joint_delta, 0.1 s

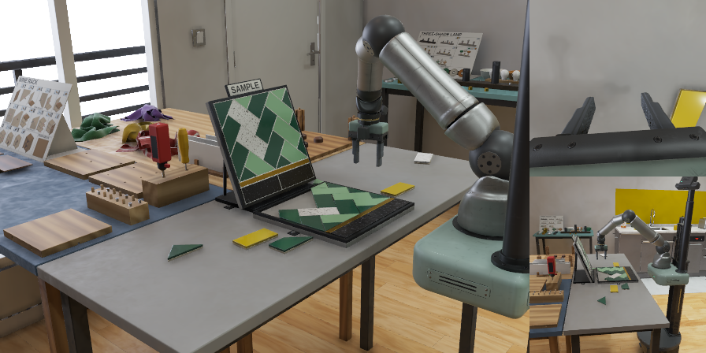R joints -4 46 -47 96 39 56 26, 525 -255 58, 0 0 -100, -99 -13 0, 65. Torso joints 522. Base. Camera -406 1235 581, 64 -70 -31, -74 -67 -3

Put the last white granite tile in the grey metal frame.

R558521501461503515438500 B500500500
